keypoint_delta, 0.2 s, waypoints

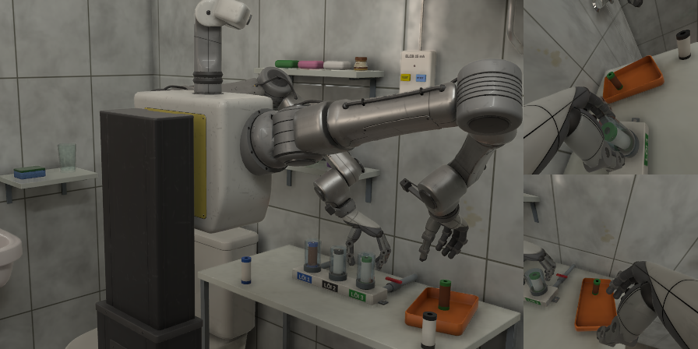R 407 461 1458, -22 92 32, 78 -3 62, 58, tips 13 14 134, 25 88 135, 6 88 135, -11 88 132. L 294 575 1714, -1 100 0, -99 -1 14, 57, tips 12 -14 134, 25 -87 135, 6 -87 135, -11 -84 131. Base. Camera 1458, 0 19 98, 100 -1 0

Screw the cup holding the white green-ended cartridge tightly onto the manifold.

R500500500497500497504500502t500500500i500500500m500500500r500500500 L501498501510501465494499536t500499499i500499500m500499500r500497500 B500500500
